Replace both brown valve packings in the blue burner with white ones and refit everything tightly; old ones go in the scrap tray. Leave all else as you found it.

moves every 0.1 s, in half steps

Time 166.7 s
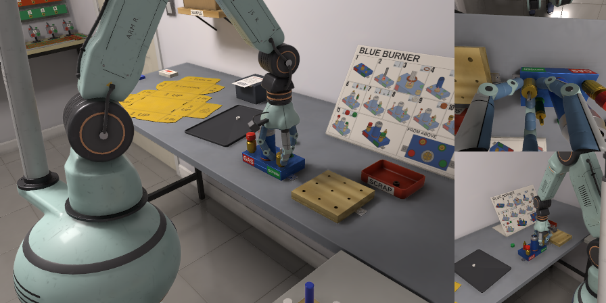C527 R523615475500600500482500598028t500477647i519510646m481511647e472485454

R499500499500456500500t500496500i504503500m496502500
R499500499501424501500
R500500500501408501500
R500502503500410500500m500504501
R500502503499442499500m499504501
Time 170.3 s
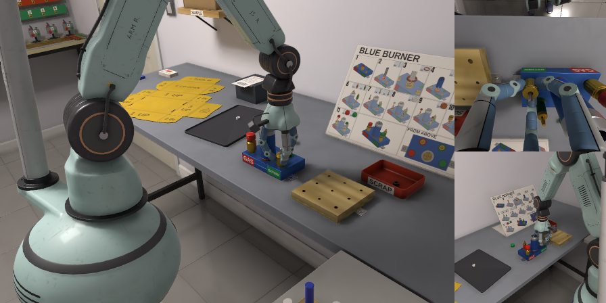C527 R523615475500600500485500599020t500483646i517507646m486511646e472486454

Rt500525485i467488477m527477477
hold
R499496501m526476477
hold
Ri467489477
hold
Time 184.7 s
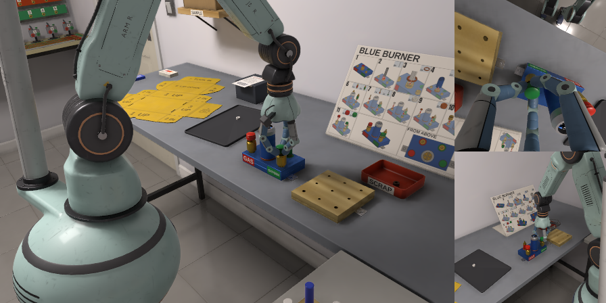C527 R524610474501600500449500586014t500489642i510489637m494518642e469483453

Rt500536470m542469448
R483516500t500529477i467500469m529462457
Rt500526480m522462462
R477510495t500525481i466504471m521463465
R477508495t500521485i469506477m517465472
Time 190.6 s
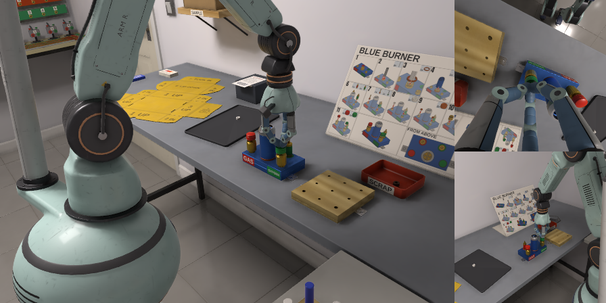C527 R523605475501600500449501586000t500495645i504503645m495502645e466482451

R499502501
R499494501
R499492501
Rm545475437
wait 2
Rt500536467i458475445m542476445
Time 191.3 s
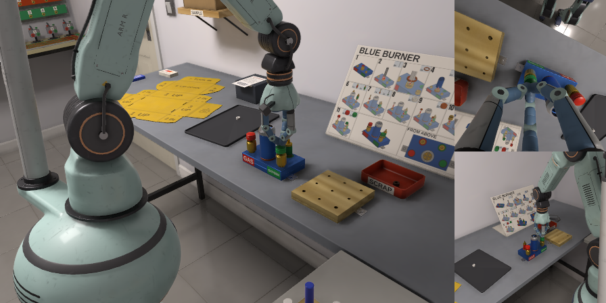C527 R523604475500600500449500586000t500495645i504503645m495503645e465481451

Rt500516486i476485476m525486476
Rt500488499i507503497m494503497
Rt500478501i520511501m481511501
Rt500480503i520512503m481512503
hold
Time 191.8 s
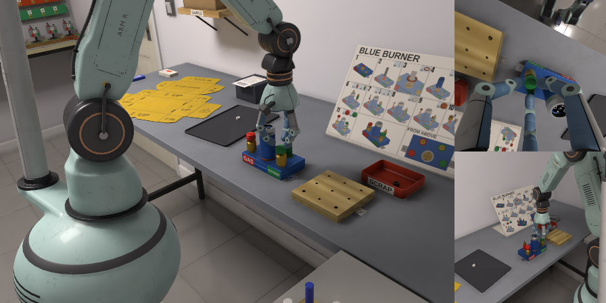C527 R523604475500600500449500586033t500474646i521512646m479511646e465481451

Ri506504501m494504501
Rt500499500
R500506500
R500516500
R500524500t500501500m501500500
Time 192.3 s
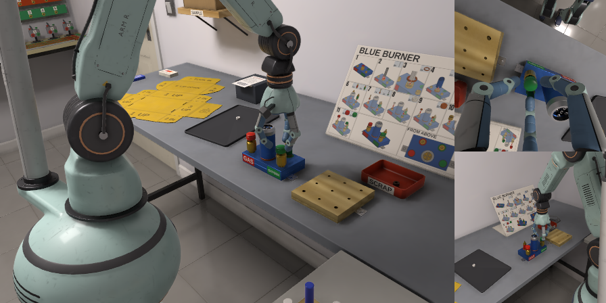C527 R523606475500600500449500586039t500472647i524514647m476513647e466482451

R500524500
R500518500
hold
hold
hold
Rt500505500i496497500m504498500
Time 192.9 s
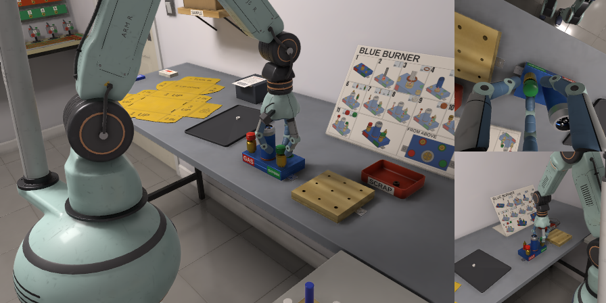C527 R523609475500600500449500586038t500473647i524514647m477513647e468483452

R499500499
Rt500505500i496497500m504498500
Rt500505500i496498500m504498500
Rt500505500i496498500m504498500
Rt500505500i496498500m504497500
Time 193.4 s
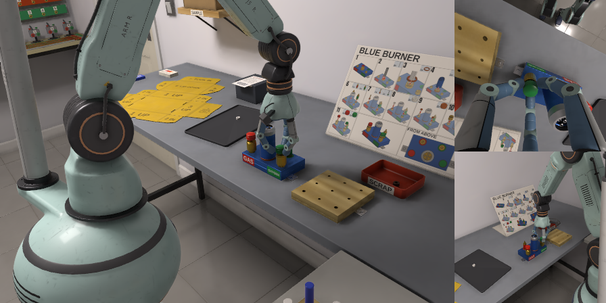C527 R523609475500600500449500586026t500480647i519511647m482511647e468483452

Rt500500499i495498500m504497500
Rt500499500i495497500m500499500
Rt500504498i497498498m504498498
R500500500t500509497i493496496m508496496
Rt500508497i494497496
R500498500
Rt500506498i494496497m507496497
R500496500
Rt500507497i493495496m508495496
R499494501m507496496
Ri492495496m508495496
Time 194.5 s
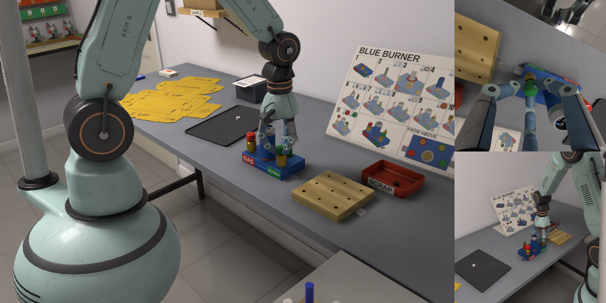C527 R523608475500600500449500586020t500482647i516509647m484509647e468483452

Rt500508497i491495496m509495496
Rt500509496i491494495m509495495
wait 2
Rt500505498i495497498m505498498
Rt500500501i500501500m500500501
Rt500498500i502501500m498501500
R500496500t500496500i504502500m496502500
Rt500492498i507504499m493504499
Rt500493499i505503500m494504500
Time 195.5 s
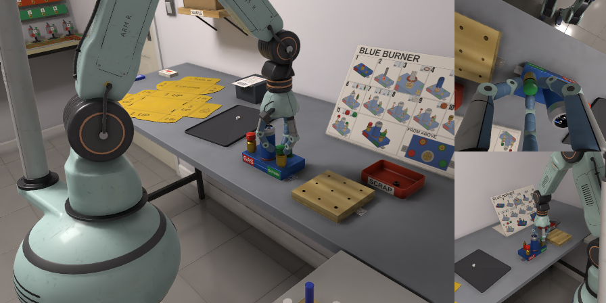C527 R523608475500600500449500586032t500475647i521512646m479511646e468483452

Rt500496500m497502500
Rm499501500
R500506500500494500500
R500516500500480500500
R500522500501468501500
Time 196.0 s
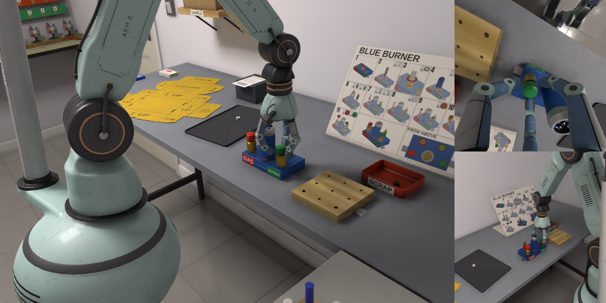C527 R523610475500600500441500580037t500473647i523513647m477513646e469483453

R500524500501464501500
R500522500500466500500
R500522500501468499500
R500516500501476499500
R499508499500488500500
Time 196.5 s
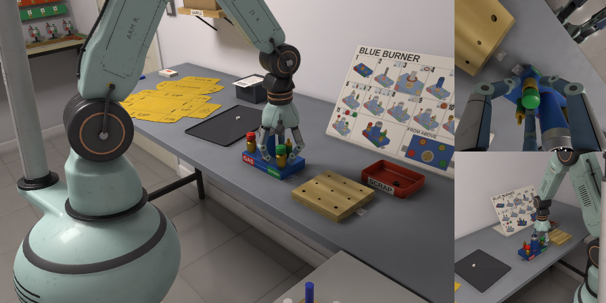C527 R523615475500600500421500561037t500473647i523513647m477513646e472486454

hold
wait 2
Rt500506500i495498500m504498500
hold
Rt500506500i495497500m504498500
Rt500506500i495497500m504498500
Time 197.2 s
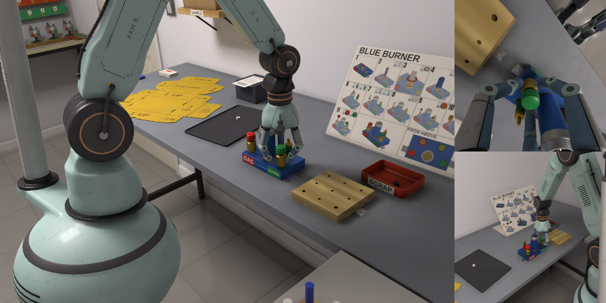C527 R523615475500600500421500561028t500479647i519511647m480511647e472486454

Rt500506500i495497500m504498500
Rt500501499i495497500m504498500
Rt500503499i498499499m501499500
Rt500513494i486492492m513492493
Rt500523488i475485482m524486484
Rt500529483i468481475m531482476
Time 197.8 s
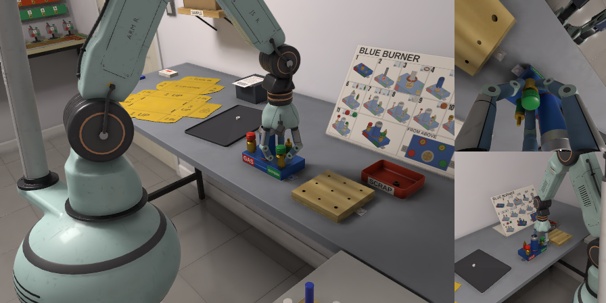C527 R523615475500600500421500561020t500482647i515509646m484509646e472486454

R500500503500508500500
R500498503500520500500t500522488i475484483m524486484
R499498501500540500500t500521489i476485484m523487486
R499498501500566500500t500524487i472485481m525485483
R499498501500582500500t500526485i468485477m526482480
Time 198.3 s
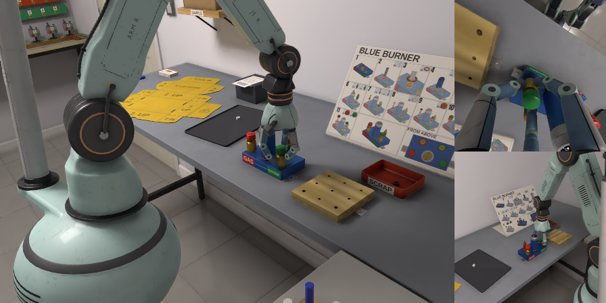C527 R523615475500600500448500586020t500482647i518505646m488512645e472486454

R499498501500586500500t500527484i466486476m525479479
R497498500500568500500i464488475m523477479
R499498501500534500500i464490476m522475480
Rt500527484i466493478m522473479
R501498501500502500500i466495478m521471479
hold
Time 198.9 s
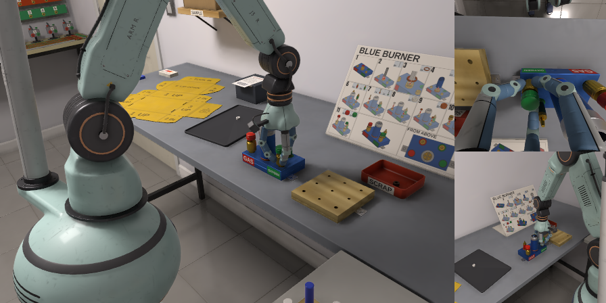C527 R523616475500600500484500599019t500483646i516501645m489515645e472486454

Ri465496478m520469478
Rt500514493i481496490m512483491
Rt500501500i500499500m501500500
Rt500498500i502501500m499501500
R501498501t500496500i503503500m497502500
Rt500490499i508509500m489503500
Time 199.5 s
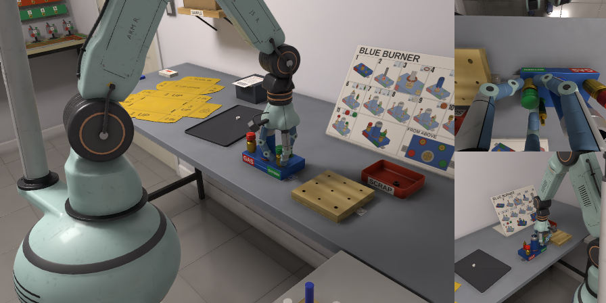C527 R523615475500600500485500599025t500479647i520502646m488516645e472486454

Rt500489499i510510500m486502501
Rt500493500i506511501m490499501
Rt500498500i502506501m495498501
R500494500500494500500i499503500m498498500
R500480500500486500500i499501500
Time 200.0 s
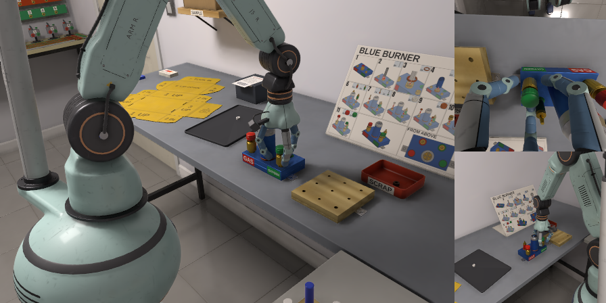C527 R523615475500600500483500599044t500470647i527514647m475516647e472485454

R500470500500476500500
R500466500500470500500m500499500
R500466500500466500500
R500466500500464500500
R500460500500476500500
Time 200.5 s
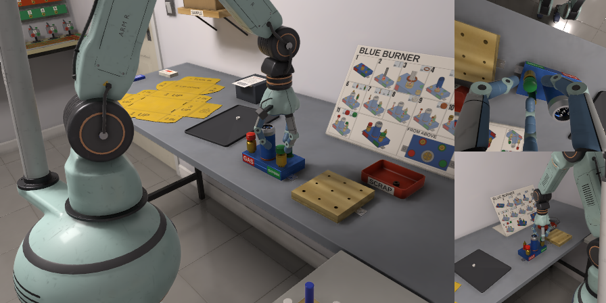C527 R523606475500600500456500590043t500470646i526515647m475515646e466482451

R499454501500500500500
R495454509500520500500
R489458514499530501500
R485468522499534501500
R479476530500536500500
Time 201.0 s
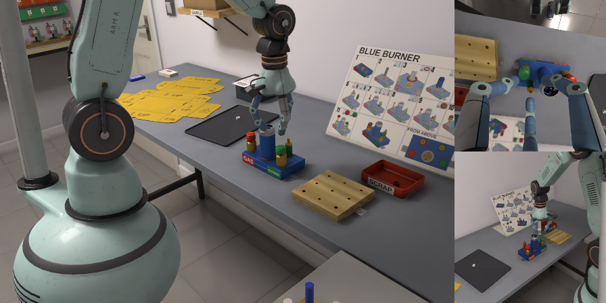C527 R520594479500600500475500597043t500470646i526515647m475515646e459478449

R472484537500536500500
R467492540500534500500
R466500545500534500500
R461508549500536500500
R461516549501536501500
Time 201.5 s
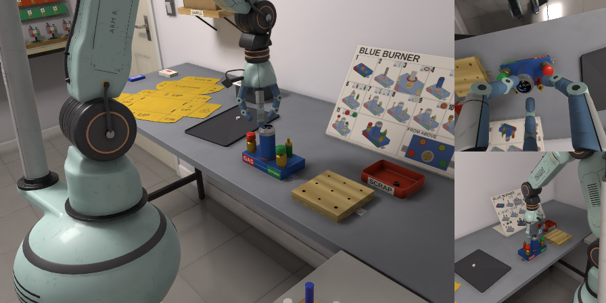C527 R512593489501600500504500600043t500470646i526515647m475515646e455477451

R461524549501534501500
R471530539500526500500
R484534523500516500500
R493528507
hold
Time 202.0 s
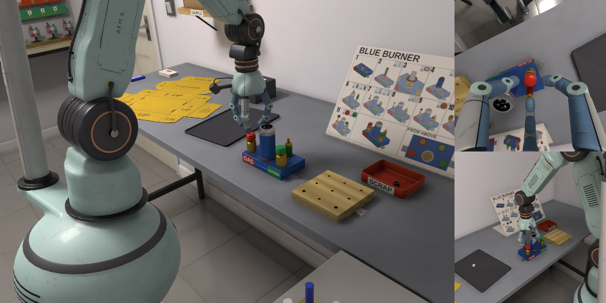C527 R505601498500600500524500597043t500470646i526515647m475515646e457480456

R500502500
hold
hold
R500516500500502500500
R500534500
R500538500
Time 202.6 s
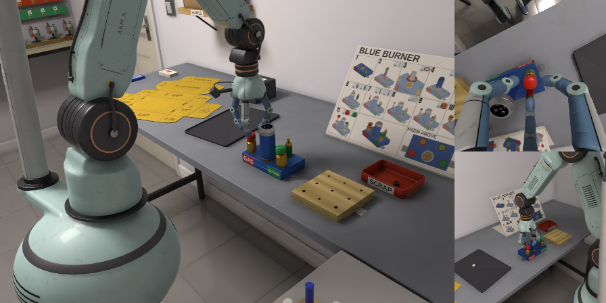C527 R505605498500600500525500597043t500470646i526515647m475515646e459481458

R500530500
R500516500
hold
R500500500
hold
Rt500505500i496498500m504498500
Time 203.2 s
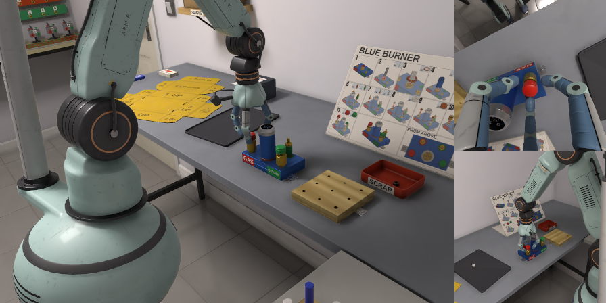C527 R505609498500600500525500597043t500470646i526515647m475515646e461482459

hold
Rt500505500i496498500m504498500
Rt500505500i496498500m504498500
Rt500505500i496498500m504498500
Rt500505500i496498500m504498500
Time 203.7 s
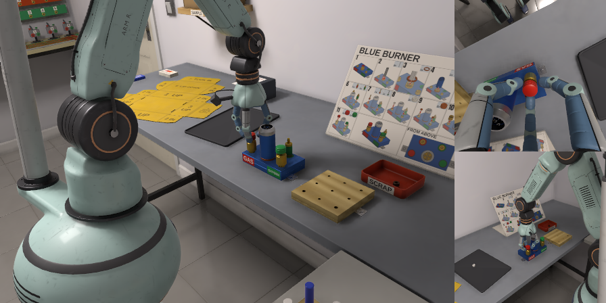C527 R505609498500600500525500597030t500478646i520512647m480512646e461482459

Rt500505500i496498500m504498500
Rt500505500i496498500m504497500
Rt500499500i496498500m504497500
Ri498499500m501499500
R500502503t500519490i478487486m521488486
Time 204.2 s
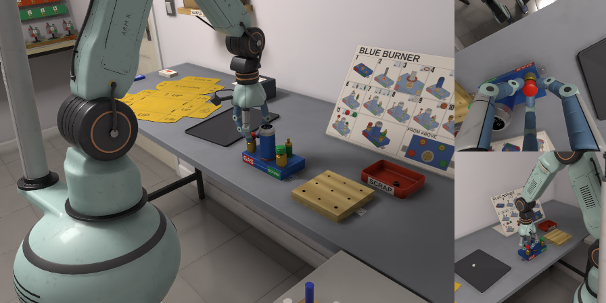C527 R505609498500600500525500597023t500480647i517510647m484509647e461482459

Rt500536477i461478465m538478465
R500500500t500544464i454474444m546474444
Ri455475446
Ri456476447
R501496501t500541466
